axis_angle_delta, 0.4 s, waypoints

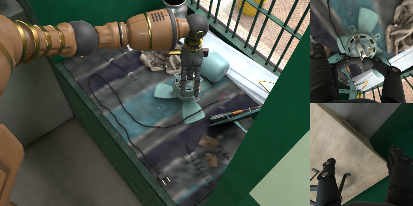R 579 -237 276, 0 0 -100, 0 100 0, 126, tips 0 -75 145, 23 74 147, 0 74 147, -23 74 147. L 487 617 171, 0 0 -100, -9 100 0, 3, tips 0 12 128, 23 -92 138, 0 -9 130, -23 -93 137. Camera 445 -69 1093, -6 51 -86, 99 11 0

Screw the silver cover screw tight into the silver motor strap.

right position: 0.0 0.0 0.0
left position: -0.1 0.0 0.0; rotation: 0.00 0.00 -1.00 47.6; gripper: 0.0; thumb: 0.0 -0.3 -0.1; index: 0.0 -0.4 -0.3; middle: 0.0 0.4 -0.2; ring: 0.0 0.0 0.0
